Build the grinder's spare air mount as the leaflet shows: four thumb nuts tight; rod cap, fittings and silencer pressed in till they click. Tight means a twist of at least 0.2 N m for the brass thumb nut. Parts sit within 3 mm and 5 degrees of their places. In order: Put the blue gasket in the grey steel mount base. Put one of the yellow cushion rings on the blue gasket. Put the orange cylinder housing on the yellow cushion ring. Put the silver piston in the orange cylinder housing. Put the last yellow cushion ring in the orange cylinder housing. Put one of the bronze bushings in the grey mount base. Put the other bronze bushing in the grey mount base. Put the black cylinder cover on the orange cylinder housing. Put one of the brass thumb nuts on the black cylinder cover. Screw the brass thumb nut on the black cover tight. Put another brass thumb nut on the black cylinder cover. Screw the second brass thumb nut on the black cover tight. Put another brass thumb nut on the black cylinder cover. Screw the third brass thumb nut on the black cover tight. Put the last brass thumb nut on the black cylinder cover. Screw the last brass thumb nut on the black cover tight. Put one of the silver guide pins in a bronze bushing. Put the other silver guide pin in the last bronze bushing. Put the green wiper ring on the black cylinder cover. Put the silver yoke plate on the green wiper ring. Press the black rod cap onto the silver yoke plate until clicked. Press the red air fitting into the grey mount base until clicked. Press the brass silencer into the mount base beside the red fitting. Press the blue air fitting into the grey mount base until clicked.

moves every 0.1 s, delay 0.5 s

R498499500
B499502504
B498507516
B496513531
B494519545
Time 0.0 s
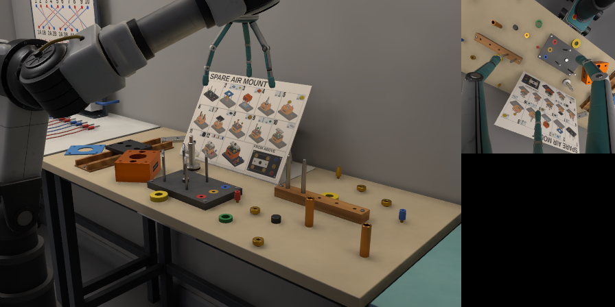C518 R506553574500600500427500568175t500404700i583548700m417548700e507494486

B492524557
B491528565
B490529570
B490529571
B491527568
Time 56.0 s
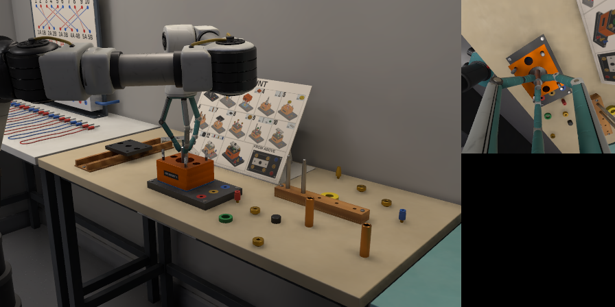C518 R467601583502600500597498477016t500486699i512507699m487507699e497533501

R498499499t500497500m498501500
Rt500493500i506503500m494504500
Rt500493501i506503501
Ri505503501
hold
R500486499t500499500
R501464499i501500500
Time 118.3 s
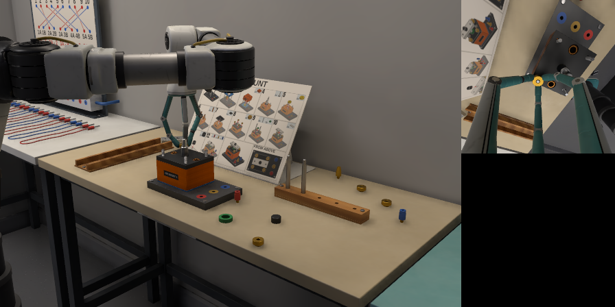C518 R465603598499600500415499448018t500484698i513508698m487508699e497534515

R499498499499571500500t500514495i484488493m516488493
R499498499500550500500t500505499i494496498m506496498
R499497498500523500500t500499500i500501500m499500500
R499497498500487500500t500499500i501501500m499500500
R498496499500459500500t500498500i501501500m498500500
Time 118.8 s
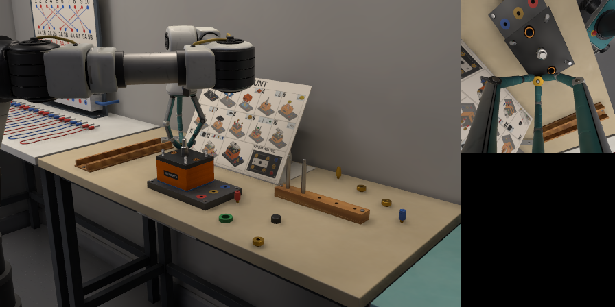C518 R465603598499600501411499545018t500485698i513508698m487508699e497534514

R499496499500440500500t500498500i501500500
R499496500500431500500t500498500m499501500
R499497500500428500500e500499500
R498497500500426499500
R498497499500426500500
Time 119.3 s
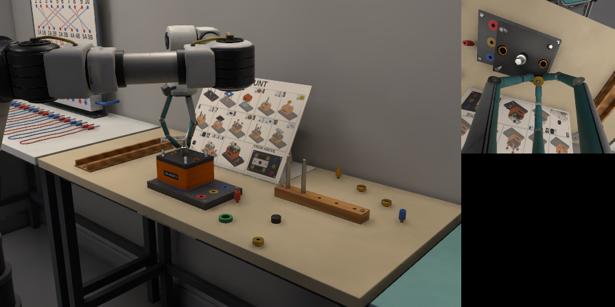C518 R465602598500600500436500577023t500483699i515510699m485509699e497534514

R498498499501426500500
R499498499500426500500i501500500m499500500
R499499499500426500500t500499500i502501500m498501500e500499499
R499499500500426500500t500498500
R498499500501426500500i502501500
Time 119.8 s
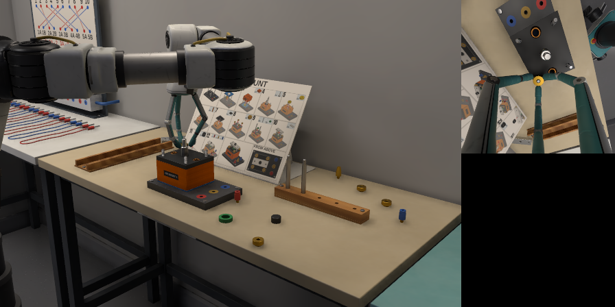C518 R465601598500600500400500495025t500481699i516510699m484510699e497534515

R498498500501426500500t500499501m499500500
R499498499501426500500
R499498499500427500500
R499499499500427500500e500499499
R498499499500426500500
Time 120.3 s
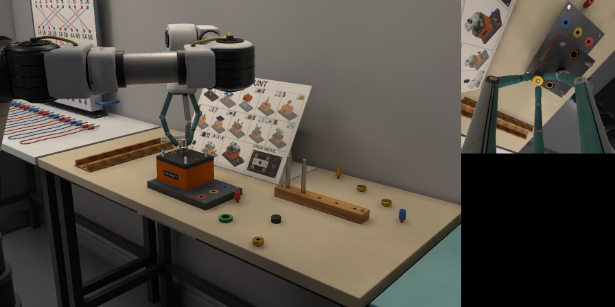C518 R465601598500600499451499413029t500479699i518511699m482511699e497534515

R498499500500426500500
R498498499500426500500
R499499499500426500500
R499499499500426500500e500500498
R499500499500426500500
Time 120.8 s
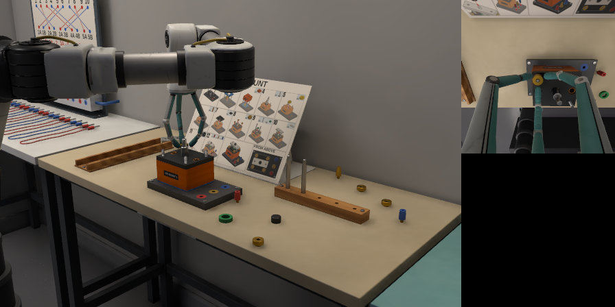C518 R465601598500600499547500412030t500479700i519511699m481511699e497534515

R499501499500426500500
R499502499500426500500
R499502500500426500500
R499501500500430500500t500503500i499499500m502499500e501499496
R498500500500447500500t500505500i494496500m507496500
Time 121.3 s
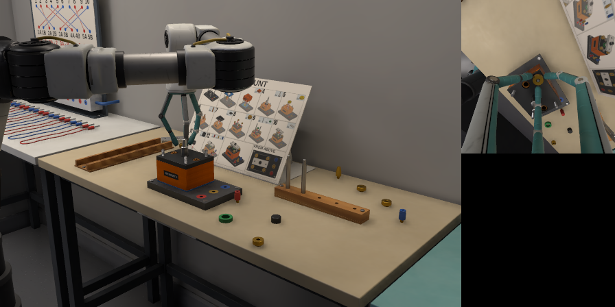C518 R465601598500600499600500493030t500479700i519511699m481511699e497534515

R498499499500467500500t500505500i491495500m509495500
R498499499500484500500t500501500i497498500m504498500
R499499499t500505498i497498498m505498498
Rt500513495i487492494m515493493
Rt500520493i478486490m524488489
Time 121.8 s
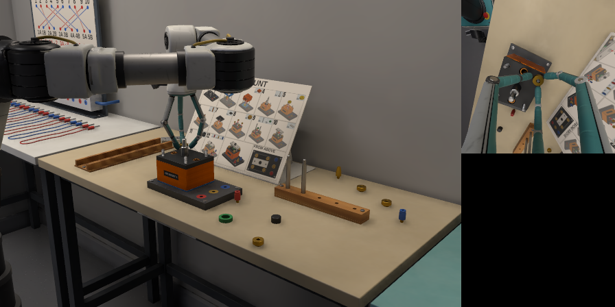C518 R465603598500600500561500579028t500480700i518510699m482510699e497534515

Rt500520493i475484489m525487489
hold
R498498500500504500500
R498498500500522500500
R498498500500544500500m525488489
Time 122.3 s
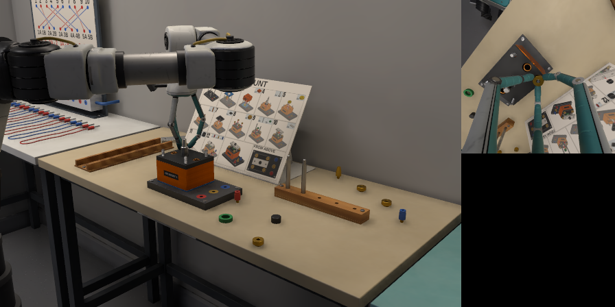C518 R465603598500600500543500590018t500485699i514509699m487507699e497534515

R498498500500562500500
R498498500500570500500
R498498500500573500500
R499498500500574499500e500498499
R499498500500575499500
R499498500500575499500
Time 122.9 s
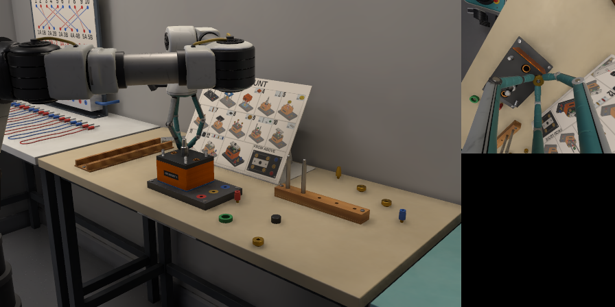C518 R465603597500600500566500575018t500485699i514508699m487507699e497534515

R499498500501575500500
R499498500501575500500
R500498500500575500500m525489489e500499498
R500498500500575500500
R500498500500575499500
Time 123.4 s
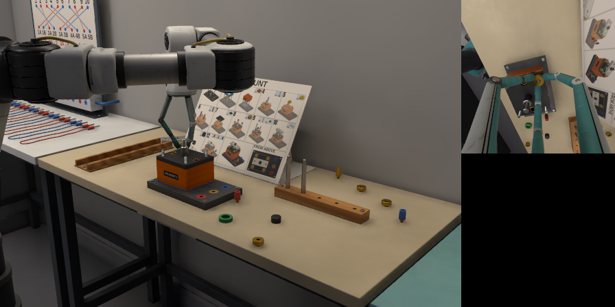C518 R465603597500600499599500486018t500485699i514508699m487507699e497534515

R500498499500575499500
R500498499500575499500
R500499499500575500500e500499498
R500498499500575500500
R500498498500575500500
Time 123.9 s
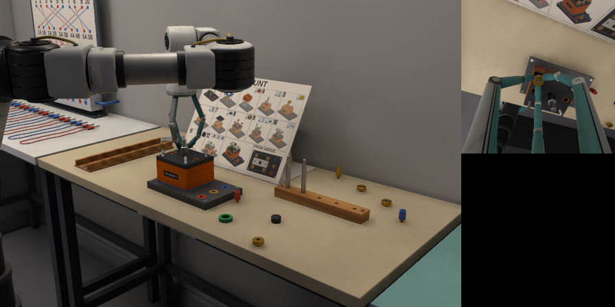C518 R465603598499600500540500408018t500485699i514508699m487507699e497534515

R500498498500575500500
R499499498500575500500
R499499498500575500500e500499498
R499498498499575500500t500518494i475484488m526489489
R499498498499575500500
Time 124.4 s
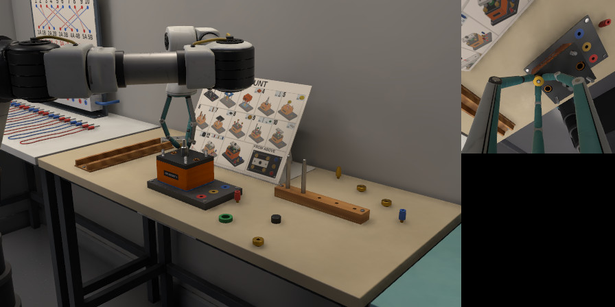C518 R465603598500600500443500418018t500485699i514508699m488507699e497534515

R498498498500575500500
R498498498500575500500
R498498498500571500500t500514495i481489492m519491492
R498498498500551500500t500505499i493496498m507497498e500498499
R498497499500523500500t500499500i501500500m499500500
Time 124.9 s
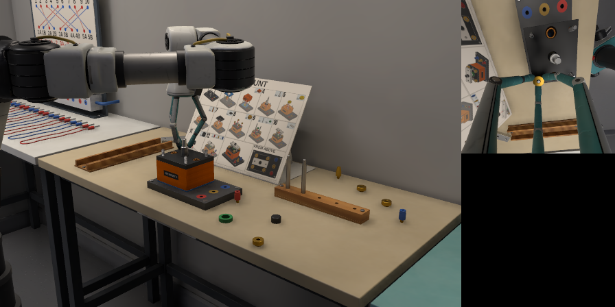C518 R465603598500600500400500506018t500485699i514508699m488508699e497534515

R498497499500487500500t500499500i501500500m499501500
R498496499500458500500t500498500i501501500m499501500
R498496499500440500500t500498500i502501500m499501500
R498496499500431500500t500498500m499501500
R498497499500428500500
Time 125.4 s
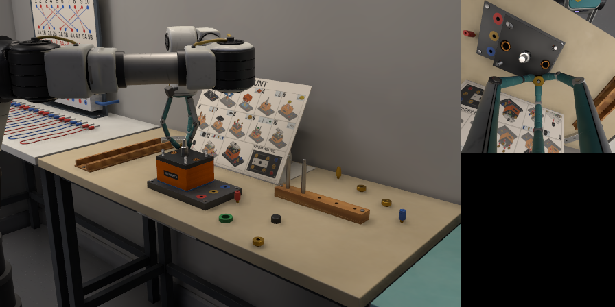C518 R465603598500600500442500582019t500484699i515509699m487508699e497534515

R499497499500427500500m499501500e500497498
R499498499500427500500t500499500m498501500
R499498500500426500500t500498500m498501500
R498498500500426500500i501501500
R499498500500426500500m499500500
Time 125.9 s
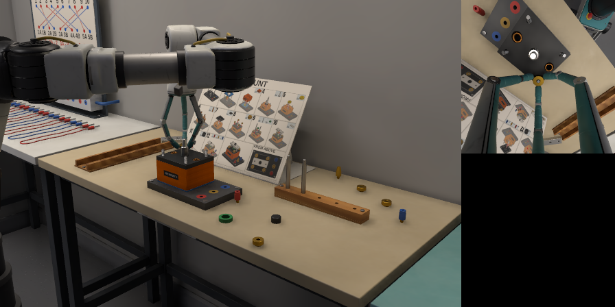C518 R465602598500600500406499534026t500481699i518510699m484510699e497534515

R499498499501426500500m499500500
R499499499501426500500
R499499499501426500500
R498499500500426500500e500499500
R498499500500426500500
